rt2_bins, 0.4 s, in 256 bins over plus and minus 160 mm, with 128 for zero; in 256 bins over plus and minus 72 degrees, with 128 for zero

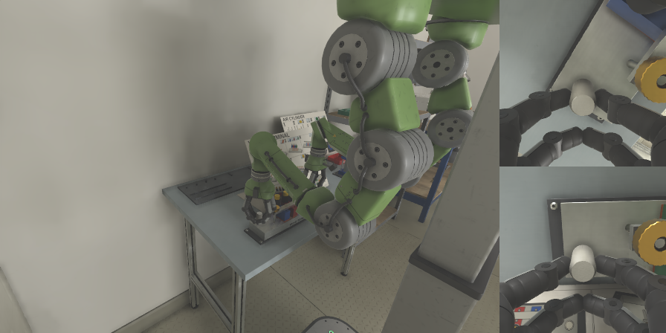R 381 -155 70, 0 0 -100, 0 100 0, 16, tips 18 -15 146, 18 17 146, -18 6 142, -18 -6 142. L 353 171 69, 0 0 -100, -86 -51 0, 16, tips 19 16 146, 18 -16 146, -18 -6 142, -18 6 142. Base. Camera -143 639 551, 70 -59 -40, -63 -77 4

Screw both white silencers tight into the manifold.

0 124 119 128 128 128 52 254 128 128 129 128 129 130 128 130 131 128 126 131 139 129 129 128 128 52 253 128 127 128 128 127 129 128 128 129 128 129 129 128 128 128
